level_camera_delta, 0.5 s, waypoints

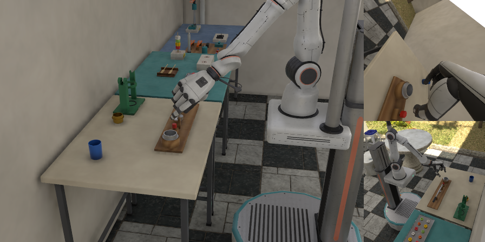R -16 722 1501, -54 80 25, -54 -11 -83, 48, tips 22 19 177, 22 114 178, 9 62 105, -14 57 94, -30 55 85. Camera 875, -1 45 89, 100 1 0

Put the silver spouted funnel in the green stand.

R494537473513457501501t500500500i500500500m500500499r500500500l500500500
